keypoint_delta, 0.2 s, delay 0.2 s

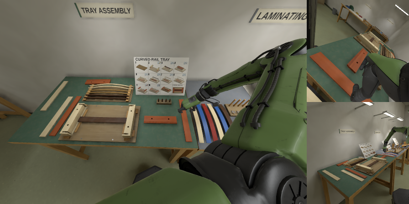R 220 588 378, 0 100 2, -99 1 -15, 30, tips 16 16 107, 16 78 108, 6 44 74, -10 40 65. Base. Head -23 52. Camera 660, 0 78 62, 100 0 0

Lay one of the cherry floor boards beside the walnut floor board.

R507509500494501485502500502t500500500i500499500m500500500r500500500 B500500500
